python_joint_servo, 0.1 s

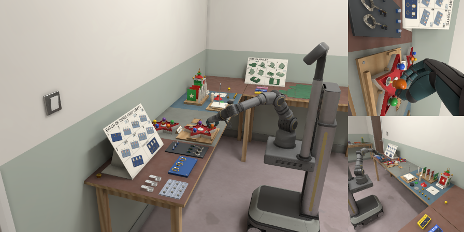R joints -60 31 -19 73 -46 64 33, 512 268 895, 18 -62 -76, 97 26 2, 17, tips 13 23 104, 20 55 105, 5 51 104. Torso joints 351. Base. Camera 114 1960 1640, 34 -87 -37, -93 -36 -1
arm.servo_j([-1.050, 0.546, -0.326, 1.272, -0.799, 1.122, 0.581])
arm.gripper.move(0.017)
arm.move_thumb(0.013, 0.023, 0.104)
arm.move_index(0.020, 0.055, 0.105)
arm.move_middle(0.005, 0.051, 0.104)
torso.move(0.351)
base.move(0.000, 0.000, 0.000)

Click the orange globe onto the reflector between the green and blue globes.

arm.servo_j([-0.974, 0.615, -0.345, 1.221, -0.807, 1.068, 0.540])
arm.gripper.move(0.002)
arm.move_thumb(0.014, 0.038, 0.100)
arm.move_index(0.019, 0.048, 0.103)
arm.move_middle(0.005, 0.044, 0.101)
